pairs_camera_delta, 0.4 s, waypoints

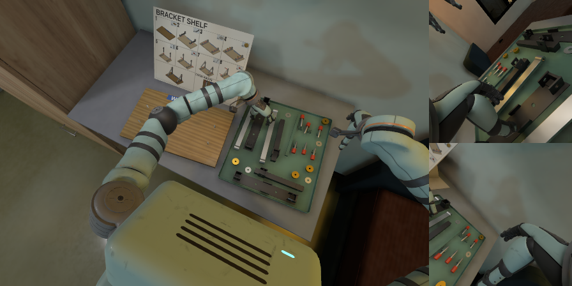R 376 -32 614, 5 38 92, 46 -83 32, 81, tips 13 -10 103, 18 89 104, 3 90 105. L 183 -91 864, 5 38 93, -92 -34 19, 47, tips 13 -10 104, 18 -69 105, 4 -69 105. Base. Camera 833, -5 -38 -92

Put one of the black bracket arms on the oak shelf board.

R: position x=+0 y=+0 z=+0 rotation rx=-0.1 ry=+0.0 rz=+0.0 | L: position x=-1 y=+11 z=+29 rotation rx=+0.4 ry=+0.0 rz=+0.5 thumb thumb_x=-1 thumb_y=+0 thumb_z=+0 index index_x=+0 index_y=+0 index_z=+0 middle middle_x=+0 middle_y=+0 middle_z=+0 | base forward=+0 left=+0 turn_left=+0.0
